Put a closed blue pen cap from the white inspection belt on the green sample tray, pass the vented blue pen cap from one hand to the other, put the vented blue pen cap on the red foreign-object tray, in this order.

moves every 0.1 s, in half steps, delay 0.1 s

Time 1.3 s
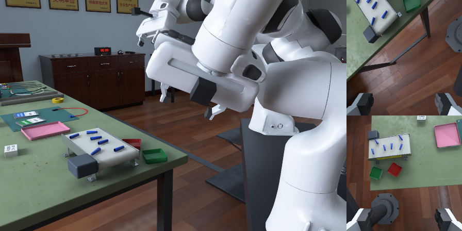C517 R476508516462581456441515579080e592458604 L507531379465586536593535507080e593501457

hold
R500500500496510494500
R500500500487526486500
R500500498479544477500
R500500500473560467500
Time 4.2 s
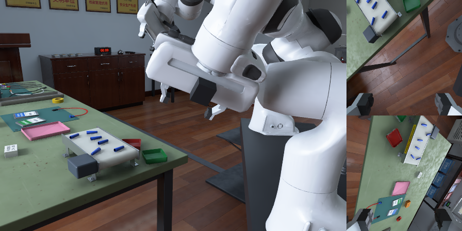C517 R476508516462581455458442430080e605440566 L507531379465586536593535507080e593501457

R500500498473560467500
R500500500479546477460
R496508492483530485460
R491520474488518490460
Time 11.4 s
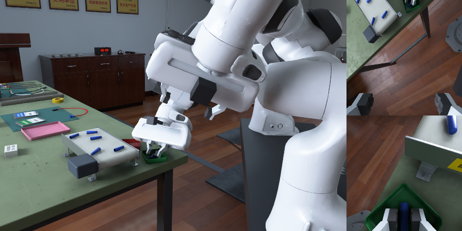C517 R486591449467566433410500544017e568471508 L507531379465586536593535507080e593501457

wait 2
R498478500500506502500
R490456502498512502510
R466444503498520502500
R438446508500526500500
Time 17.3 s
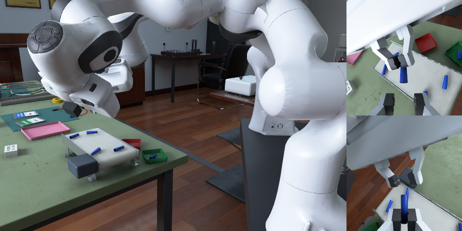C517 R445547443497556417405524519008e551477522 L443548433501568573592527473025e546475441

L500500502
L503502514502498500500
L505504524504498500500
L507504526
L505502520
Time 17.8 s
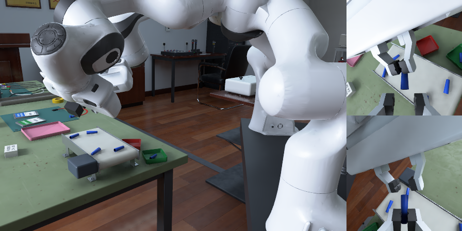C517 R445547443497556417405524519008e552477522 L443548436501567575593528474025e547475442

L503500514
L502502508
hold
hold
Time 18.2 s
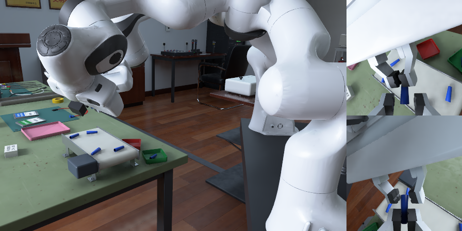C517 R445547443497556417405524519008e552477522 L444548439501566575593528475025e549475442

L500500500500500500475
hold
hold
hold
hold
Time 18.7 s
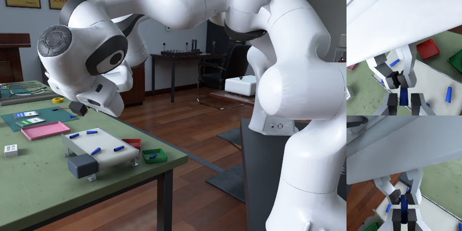C517 R445547443497556417405524519008e552477522 L444548440501566575593528475010e549475443

hold
hold
hold
R500500500500500500514
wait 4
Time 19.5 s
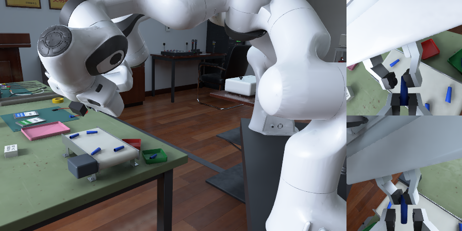C517 R445547443497556417405524519022e552477522 L444548440501566575593528475010e549475443

hold
R502498510
R507496530
R510484552500500502540 L500502504500496498500
R515468567502498504540 L504506508500490498500
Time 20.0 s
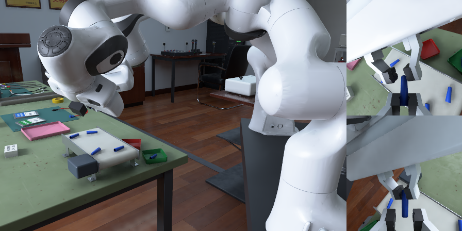C517 R446546446497556417405524519022e552475523 L444548440501566575593528475010e549475443

R517448573504494508540 L509512514502482498500e529506515
R519432569504490512540 L511518520502472496500
R517424567506490512532 L513522524502468496500
R517422567506490512500 L515522525502466496500
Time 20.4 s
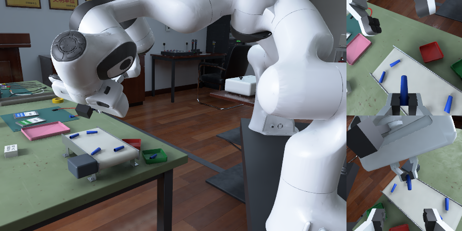C517 R450536460497557418403517516060e559464530 L446551442492566575596525488010e554476445

R517422565506488512500 L515522525502464496500
R515424565506488512500 L515524523502464496500e555510514
R515424565506490512500 L515524523502466496500e553512514
R514430559504492510500 L515524525504466494500e550512510
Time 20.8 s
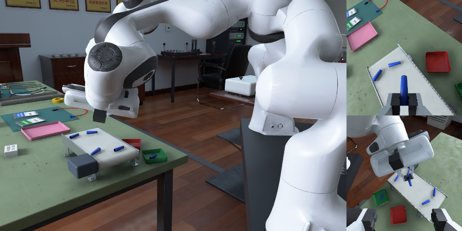C517 R453519475497560420401507509071e567454538 L449556448475565572597521515010e566477448

R512444548504492508500 L515524523502466494500
R507462534504494506500 L513524524502466496500
R505478518 L515524523502464496500
R502492506 L515524523502464496500
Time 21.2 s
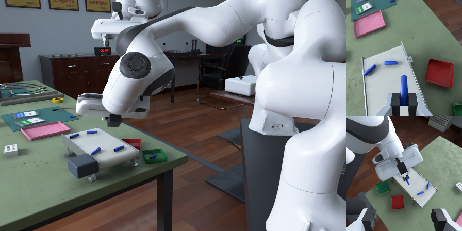C517 R456507486497562422400500504071e573450543 L452561453460565564590516540010e577479450

L515524525502466496500e540520506
L513522526502466494500e534520507
L515522525502466494500
L515524523502466496500
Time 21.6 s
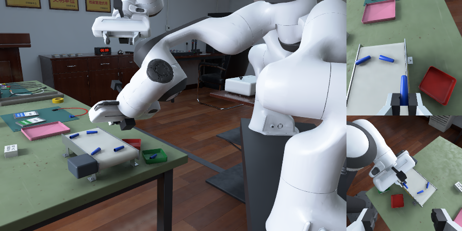C517 R456506487497563422400500504071e574449544 L455566458446566553576511564010e585482451

L515526523502468496500
L515524523502466494500
L515524523502466494500
L517524523502466494500
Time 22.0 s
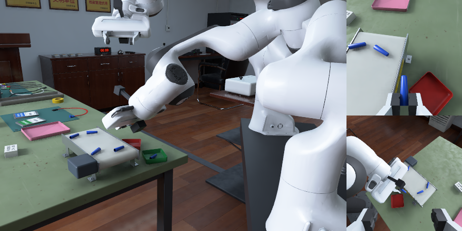C517 R456506487497563422400500504071e574449544 L458572463437567538557507582010e589485452

L515524523502466494500
L515524523502466494500
L515526523502468496500e456488500
L515526523502468496500e442484498
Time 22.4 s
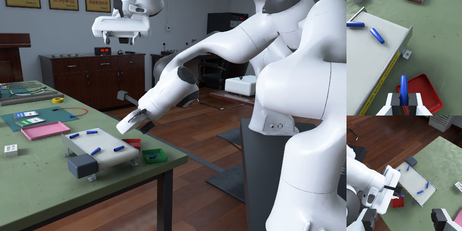C517 R456506487497563422400500504071e574449544 L462577468432570521533503594010e586485452

L513524520502468494500e436486498
L509522516504470494500
L504522510504476494500
L502518504502484496500
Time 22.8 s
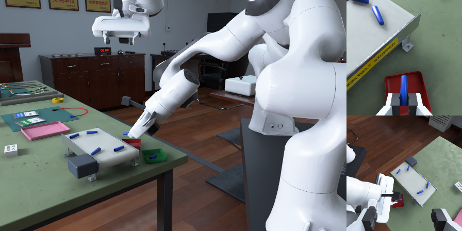C517 R456506487497563422400500504071e574449544 L465582473431572505508501600010e574483452

L500510500500492498500
L500504500500496498500
hold
hold
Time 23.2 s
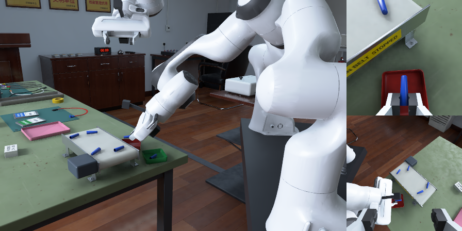C517 R456506487497563422400500504071e574449544 L466585473432573500500500600010e568484452

hold
L500512500
L500524500
L500528500
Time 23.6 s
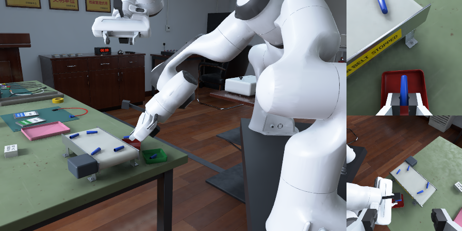C517 R456506487497563422400500504071e574449544 L466586473432573500500500600010e568485453

L500522500
L500514500
L500508500500502500510
L500504500500500500507
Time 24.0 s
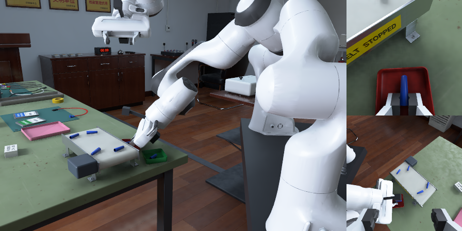C517 R456506487497563422400500504071e574449544 L466591473432573500500500600010e569489455

hold
hold
hold
hold
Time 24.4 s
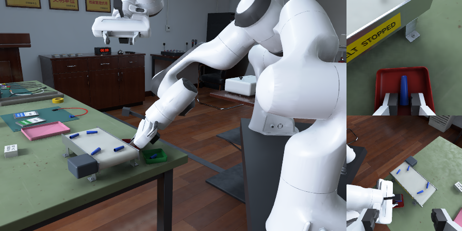C517 R456506487497563422400500504071e574449544 L466591473432573500500500600017e569489455

hold
hold
L500482498
L502460496500500500540
L512440492500500500540
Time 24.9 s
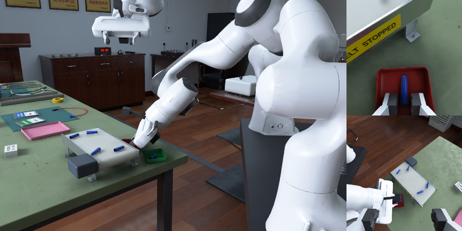C517 R456506487497563422400500504071e574449544 L466590473432573500500500600017e569488454

L521430483500500500540
L533426471500500500540
L539428464500500500530
L541434464
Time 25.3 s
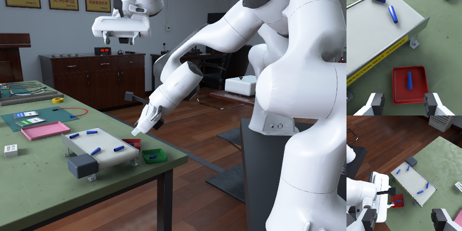C517 R456506487497563422400500504071e574449544 L470575469432573500500500600057e573475447

L535444469
L525460477
L516474487
L508488494
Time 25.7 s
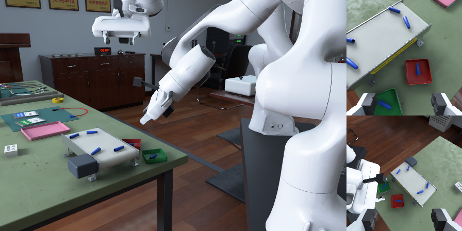C517 R456506487497563422400500504071e574449544 L478563462432573501501499600070e579463437

hold
hold
hold
hold
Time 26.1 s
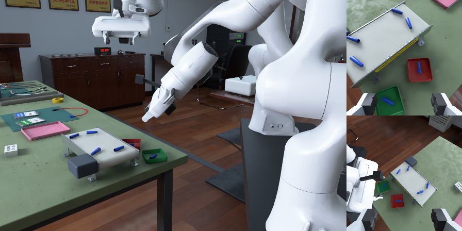C517 R456506487497563422400500504071e574449544 L479561462432573500500500600070e580462436

hold
hold
hold
hold
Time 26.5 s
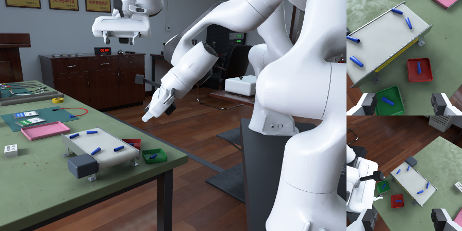C517 R456506487497563422400500504071e574449544 L479561462432573500500500600070e580462436

hold
hold
hold
hold
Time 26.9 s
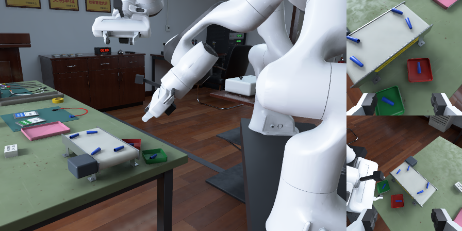C517 R456506487497563422400500504071e574449544 L479561462432573500500500600070e580462436

done
